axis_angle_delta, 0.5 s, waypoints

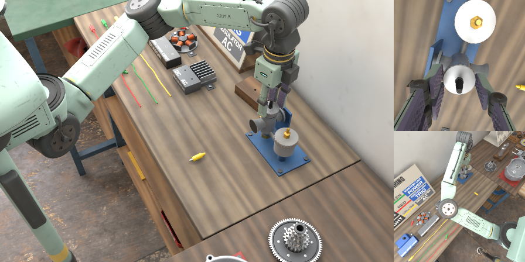R 655 -282 983, 0 0 -100, -100 -8 0, 41. Base. Camera 93 -710 1710, 40 50 -77, 77 -64 -2

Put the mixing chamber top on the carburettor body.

position: 0.0 -0.4 -0.2; rotation: 0.00 0.01 -1.00 62.9; gripper: 3.2
base: -0.1 0.0 0.0
